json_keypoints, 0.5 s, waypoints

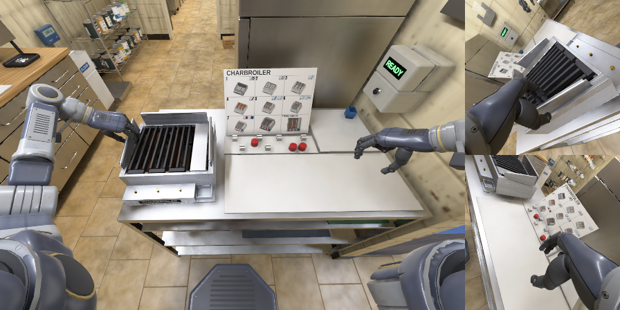R 403 -401 237, 0 0 -100, 76 65 0, 58, tips 15 11 125, 24 83 125, 6 84 125, -10 40 66, -21 39 59. L 559 387 160, 19 -9 -98, -6 99 -10, 25, tips 15 -27 125, 24 -66 126, 7 -67 125, -10 -40 65, -21 -39 58. Base. Head 0 52. Camera 109 0 647, 61 0 -79, 0 -100 0
{"right": {"points": [402.4, -400.9, 357.4, 373.0, -425.8, 237.3, 432.4, -375.5, 237.5], "thumb": [15.0, 10.5, 124.6], "index": [23.6, 83.2, 125.4], "middle": [5.9, 83.6, 125.2], "ring": [-9.6, 39.7, 66.0], "little": [-20.8, 38.5, 59.3]}, "left": {"points": [536.0, 397.4, 277.7, 557.5, 409.3, 158.2, 560.3, 365.0, 162.6], "thumb": [15.0, -26.9, 124.7], "index": [23.9, -66.2, 125.7], "middle": [6.8, -66.8, 125.4], "ring": [-9.9, -40.1, 65.2], "little": [-21.3, -39.0, 58.5]}, "base": [0.0, 0.0, 0.000], "head": [0.000, 0.908]}

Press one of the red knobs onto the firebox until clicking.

{"right": {"points": [416.9, -394.3, 356.0, 392.8, -417.5, 235.9, 444.4, -373.8, 236.1], "thumb": [15.0, 15.5, 124.6], "index": [23.6, 78.2, 125.4], "middle": [5.9, 78.6, 125.2], "ring": [-9.7, 39.7, 65.6], "little": [-20.5, 38.6, 59.3]}, "left": {"points": [535.1, 397.4, 297.3, 553.7, 411.5, 177.5, 559.6, 367.0, 181.7], "thumb": [15.0, -27.0, 124.8], "index": [23.8, -66.3, 125.7], "middle": [6.8, -66.9, 125.4], "ring": [-9.9, -40.1, 65.9], "little": [-21.6, -39.1, 59.4]}, "base": [0.0, -0.1, 0.000]}
